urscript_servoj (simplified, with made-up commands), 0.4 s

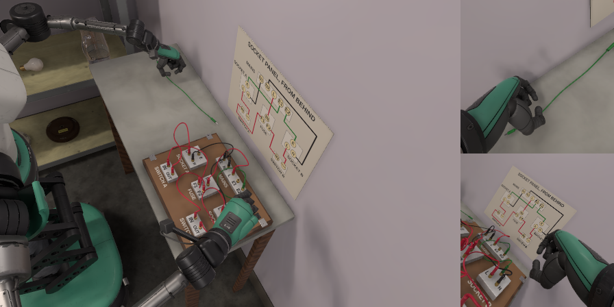R joints 145 100 -122 108 116 -32 -30, 568 -391 170, 52 25 -82, 74 34 58, 5, tips 17 32 106, 18 62 108, 6 44 75, -10 40 66, -21 39 59. L joints 100 56 -86 92 67 -59 43, 655 249 43, 1 -8 -100, -100 0 -1, 5, tips 18 -32 107, 18 -61 108, 7 -43 74, -10 -40 66, -21 -39 59. Torso joints 154. Base. Camera 312 -644 900, 35 46 -82, 87 -48 10
right: servoj([2.5373, 1.7423, -2.1314, 1.8790, 2.0232, -0.5562, -0.5282])
right: rq_move(241)
right: set_thumb([0.017, 0.032, 0.106])
right: set_index([0.018, 0.062, 0.108])
right: set_middle([0.006, 0.044, 0.075])
right: set_ring([-0.010, 0.040, 0.066])
right: set_little([-0.021, 0.039, 0.059])
left: servoj([1.7486, 0.9847, -1.4947, 1.6141, 1.1678, -1.0309, 0.7498])
left: rq_move(241)
left: set_thumb([0.018, -0.032, 0.107])
left: set_index([0.018, -0.061, 0.108])
left: set_middle([0.007, -0.043, 0.074])
left: set_ring([-0.010, -0.040, 0.066])
left: set_little([-0.021, -0.039, 0.059])
set_torso([0.154])
set_base([0.000, 0.000, 0.0000])

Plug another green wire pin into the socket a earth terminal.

right: servoj([2.5379, 1.7429, -2.1309, 1.8789, 2.0234, -0.5578, -0.5283])
right: rq_move(242)
right: set_middle([0.006, 0.044, 0.074])
right: set_ring([-0.010, 0.040, 0.067])
right: set_little([-0.022, 0.039, 0.059])
left: servoj([1.7740, 0.7542, -1.4807, 1.5880, 1.0748, -1.1611, 0.9349])
set_base([0.000, 0.000, 0.0003])
